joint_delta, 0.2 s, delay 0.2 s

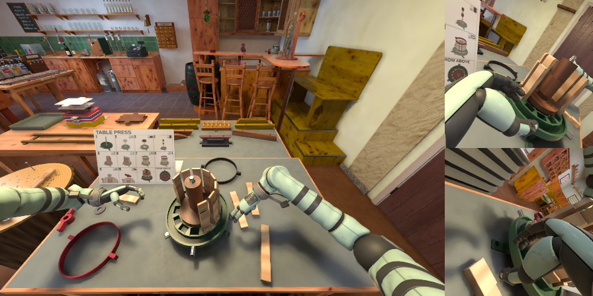R joints 42 34 -38 90 123 -96 -50, 406 -70 81, 2 22 -98, -49 85 18, 43, tips 13 11 104, 20 67 105, 6 67 106. L joints 72 67 -123 62 2 99 90, 427 321 142, -48 -85 -22, -87 49 1, 42, tips 13 -12 104, 20 -66 105, 5 -67 106. Torso joints 249. Base. Head 0 32. Camera 123 1 631, 79 0 -62, 0 -100 0

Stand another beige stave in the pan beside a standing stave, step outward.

R581488428384566452626501t500500500i500500500m500501500 L500500500500500500500501t500500500i500500500m500500500 B500500500 E499500
